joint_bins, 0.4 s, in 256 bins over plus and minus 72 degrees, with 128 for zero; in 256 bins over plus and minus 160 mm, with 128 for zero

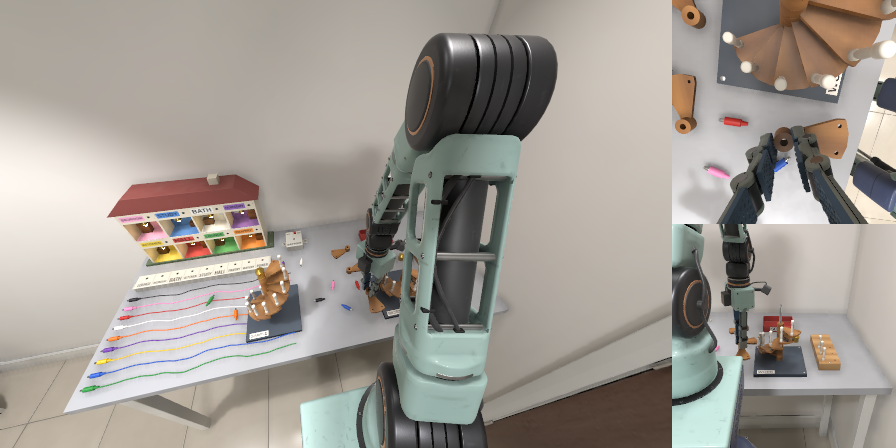R joints 15 23 4 132 -2 26 55, 372 -70 95, -1 1 -100, -90 -43 1, 20. Torso joints 386. Base. Camera 2 118 729, 73 -15 -67, -21 -98 0

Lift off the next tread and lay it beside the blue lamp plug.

123 140 123 128 134 115 142 0 128 128 128 128
